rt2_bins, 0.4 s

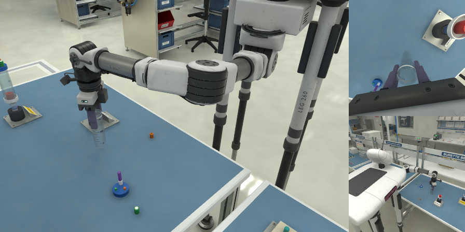R 630 -364 113, 0 0 -100, -88 -48 0, 39. Base. Camera 1116 260 642, -69 -46 -56, -56 83 1

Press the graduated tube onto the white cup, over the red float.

0 112 106 183 128 128 212 200 128 128 128
